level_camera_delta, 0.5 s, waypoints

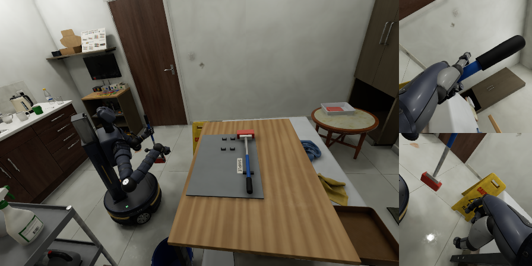R -420 916 1206, 0 99 10, 3 -10 99, 41, tips 15 8 124, 15 85 125, 7 43 74, -10 40 66, -21 39 60. L -533 778 1485, 96 -28 -7, -4 11 -99, 0, tips 64 -97 78, 22 -39 61, 6 -39 52, -12 -37 47, -28 -35 52. Base. Camera 1583, -7 51 86, 99 14 0

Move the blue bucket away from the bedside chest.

R500500500500500500501t500500500i500500500m500501499r500501500l501500499 L500500500500500500500t500501501i500498497m500495500r500497499l500498497 B503500485
